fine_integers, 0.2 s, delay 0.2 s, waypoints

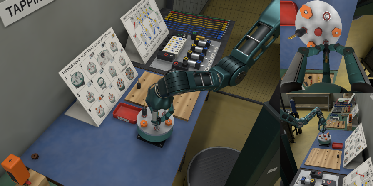R 30 507 136, 0 0 -100, -95 -31 0, 13, tips 0 -15 152, 13 8 151, -13 7 152. Base. Camera -535 771 846, 70 -23 -68, -32 -95 -1
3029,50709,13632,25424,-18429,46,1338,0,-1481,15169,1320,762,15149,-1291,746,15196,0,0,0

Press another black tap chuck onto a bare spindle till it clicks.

3065,50759,13519,25429,-18446,63,0,0,496,14079,-1065,-629,13462,1283,-739,13408,3,-2,-4
